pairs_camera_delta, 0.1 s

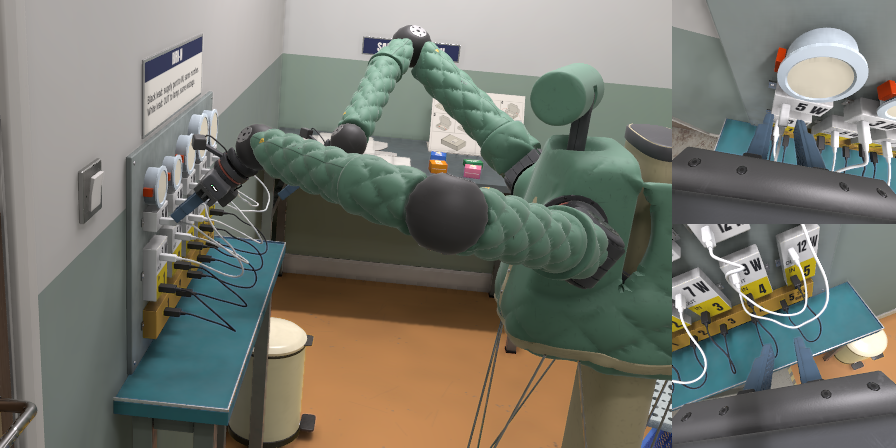R -124 -79 1978, -74 56 37, 23 -30 92, 28. L -306 -23 1565, -76 59 26, 6 -33 94, 28. Base. Camera 1591, 8 -94 -33

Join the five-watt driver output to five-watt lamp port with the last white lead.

R: position x=+0 y=+0 z=+0 | L: position x=+39 y=-13 z=-8 rotation rx=+0.0 ry=+0.0 rz=+0.0 | base forward=+0 left=+0 turn_left=+0.0
